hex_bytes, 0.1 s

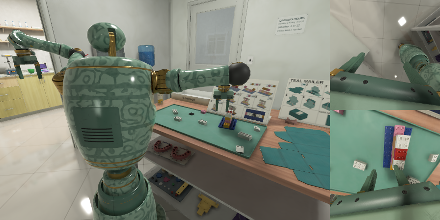R 348 337 915, 1 100 0, 98 -1 -21, 48. L -814 118 950, 0 100 0, 100 0 -7, 110. Base. Camera 453, -1 34 94, 100 2 0

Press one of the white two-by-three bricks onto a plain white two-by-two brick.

80B78C84580E81470F903800800800800800800000800800800
